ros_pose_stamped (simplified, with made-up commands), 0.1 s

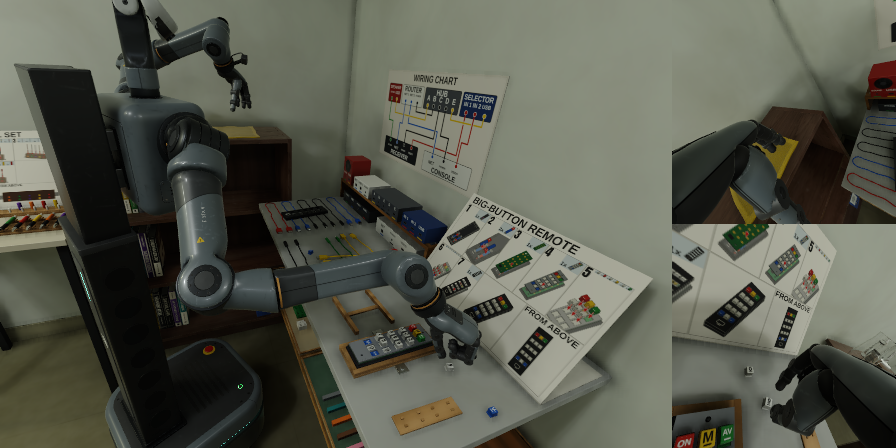R 286 -751 49, 5 -5 -100, 45 -89 7, 8, tips 17 29 123, 25 64 125, 6 44 75, -13 40 67. L 429 215 410, 0 0 -100, -82 -57 0, 96, tips 17 13 122, 29 -106 123, 6 -107 125, -18 -107 121. Camera -233 -870 555, 67 59 -44, 68 -73 6
right_pose: {position: {x: 0.2862, y: -0.7508, z: 0.0487}, orientation: {x: 0.972, y: 0.231, z: 0.021, w: 0.030}}
right_gripper: {position: 0.0085}
right_thumb: {thumb_x: 0.0167, thumb_y: 0.0291, thumb_z: 0.1233}
right_index: {index_x: 0.0251, index_y: 0.0642, index_z: 0.1249}
right_middle: {middle_x: 0.0056, middle_y: 0.0439, middle_z: 0.0748}
right_ring: {ring_x: -0.0131, ring_y: 0.0400, ring_z: 0.0667}
left_pose: {position: {x: 0.4285, y: 0.2154, z: 0.4105}, orientation: {x: 0.885, y: -0.465, z: 0.000, w: 0.000}}
left_gripper: {position: 0.0960}
left_thumb: {thumb_x: 0.0169, thumb_y: 0.0126, thumb_z: 0.1220}
left_index: {index_x: 0.0291, index_y: -0.1060, index_z: 0.1235}
left_middle: {middle_x: 0.0056, middle_y: -0.1069, middle_z: 0.1246}
left_ring: {ring_x: -0.0180, ring_y: -0.1070, ring_z: 0.1210}

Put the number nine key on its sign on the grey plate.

right_pose: {position: {x: 0.2874, y: -0.7531, z: 0.0331}, orientation: {x: 0.974, y: 0.225, z: 0.018, w: 0.036}}
right_gripper: {position: 0.0083}
right_thumb: {thumb_x: 0.0167, thumb_y: 0.0294, thumb_z: 0.1233}
right_index: {index_x: 0.0250, index_y: 0.0643, index_z: 0.1249}
right_middle: {middle_x: 0.0056, middle_y: 0.0440, middle_z: 0.0743}
right_ring: {ring_x: -0.0131, ring_y: 0.0400, ring_z: 0.0662}
left_pose: {position: {x: 0.4284, y: 0.2157, z: 0.4105}, orientation: {x: 0.885, y: -0.465, z: 0.000, w: 0.001}}
